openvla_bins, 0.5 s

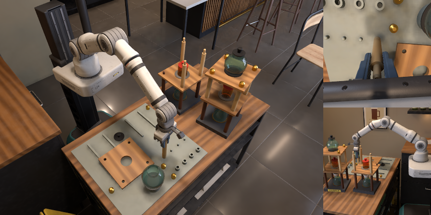R 15 170 1134, -1 68 73, -61 58 -54, 21. Camera 1082, 2 -68 -73

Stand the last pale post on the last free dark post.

128 108 111 128 128 128 0
